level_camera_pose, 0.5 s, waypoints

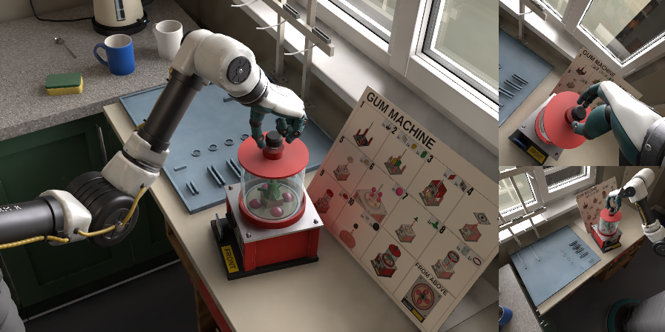R 47 687 856, -2 100 1, 89 2 46, 37, tips 15 21 124, 24 73 125, 6 73 125, -10 41 62, -21 39 57. Base. Camera 969, 0 66 75, 100 0 0
R512672464498600501589502546037t500500500i500500500m500500500r500500500l500500500 B500500500

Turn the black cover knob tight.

R512672464498600501510499600035r500499503l501500502
